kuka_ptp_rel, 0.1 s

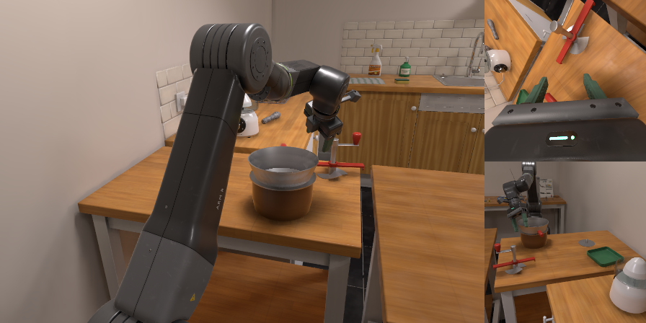R joints 9 44 50 19 53 27, 790 -120 1071, 58 17 -80, -52 -68 -52, 69. Torso joints 421. Base. Camera -181 -243 1398, 86 32 -38, 34 -94 -2

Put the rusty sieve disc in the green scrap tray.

PTP_REL {A1 -0.57, A2 -1.53, A3 1.71, A4 -0.99, A5 0.30, A6 -2.88}
GRIP(65.6)
